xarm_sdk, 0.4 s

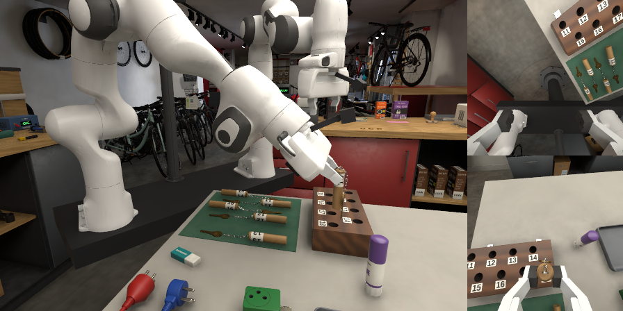R 707 -103 155, 66 33 -67, 45 -89 0, 17. L 533 125 252, 0 0 -100, 0 -100 0, 80. Camera 960 -568 326, -74 62 -26, 64 76 -2
right.set_servo_cartesian([707.3, -103.0, 154.8, 179.6, -48.0, 27.1])
right.set_gripper_position(182)
left.set_servo_cartesian([532.8, 125.2, 252.1, 180.0, 0.0, 0.0])
left.set_gripper_position(850)

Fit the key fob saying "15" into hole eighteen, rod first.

right.set_servo_cartesian([710.5, -101.9, 139.0, 179.6, -48.0, 27.1])
right.set_gripper_position(0)
left.set_servo_cartesian([532.6, 125.1, 252.2, 180.0, 0.0, 0.0])
